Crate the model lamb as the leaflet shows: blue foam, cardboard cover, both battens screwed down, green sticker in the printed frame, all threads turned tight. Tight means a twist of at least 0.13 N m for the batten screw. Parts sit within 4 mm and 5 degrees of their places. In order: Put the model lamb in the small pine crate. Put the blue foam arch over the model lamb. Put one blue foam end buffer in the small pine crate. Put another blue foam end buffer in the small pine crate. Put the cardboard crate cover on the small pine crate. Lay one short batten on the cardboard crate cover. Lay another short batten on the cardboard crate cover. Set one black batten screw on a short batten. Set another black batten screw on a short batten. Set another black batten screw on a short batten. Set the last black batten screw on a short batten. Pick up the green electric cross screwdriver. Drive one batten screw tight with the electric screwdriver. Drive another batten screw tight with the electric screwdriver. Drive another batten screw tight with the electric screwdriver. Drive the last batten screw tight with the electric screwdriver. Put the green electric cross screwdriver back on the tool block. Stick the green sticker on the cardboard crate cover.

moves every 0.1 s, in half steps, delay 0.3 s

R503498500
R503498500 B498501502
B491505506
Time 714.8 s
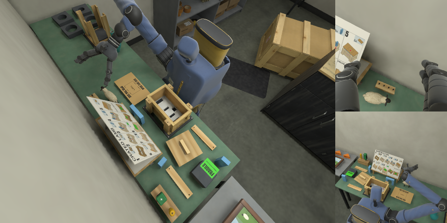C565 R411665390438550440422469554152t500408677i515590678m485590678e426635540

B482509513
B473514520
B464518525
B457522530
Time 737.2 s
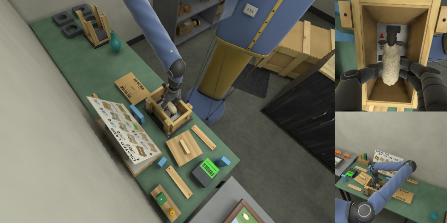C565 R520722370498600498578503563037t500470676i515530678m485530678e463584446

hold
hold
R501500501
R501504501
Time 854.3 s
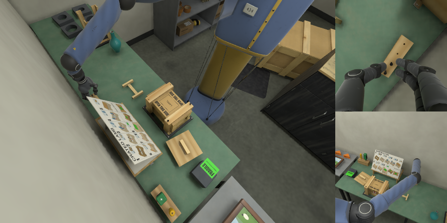C565 R383739395501600500468501405022t500477677i515521678m485522678e457609465

hold
hold
hold
R504496504
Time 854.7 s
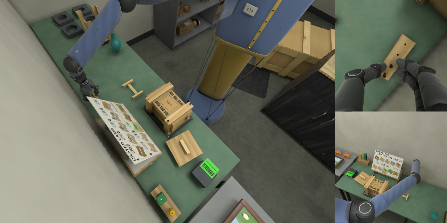C565 R383743395500600500469500405022t500477677i515521678m485522678e457611464

hold
hold
hold
R503508500500502500500e512518467
R503522500
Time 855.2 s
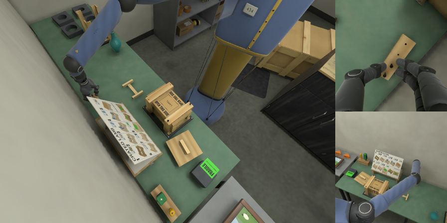C565 R383743395500600500469500405022t500477677i515521678m485522678e457611465

R503526500
R506520500
R503508500
hold
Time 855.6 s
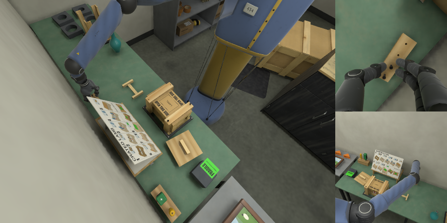C565 R383746395501600500468500405022t500477677i515521678m485522678e458612463

hold
hold
Rt500509500i500501500m500492500
hold
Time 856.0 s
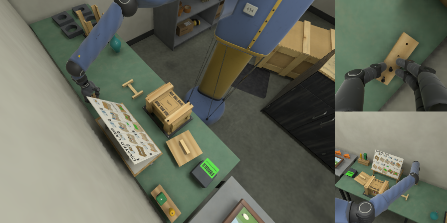C565 R383749395501600500468500405022t500477677i515521678m485522678e459615461

R506496503m500492500
Ri500501500
hold
hold
Rt500501500m500498500
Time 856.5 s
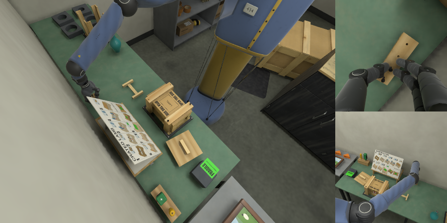C565 R383749395500600500468500405011t500485677i515522678m485515678e459614461

hold
Rt500502500m500497500
Rm500497499
Rt500502499
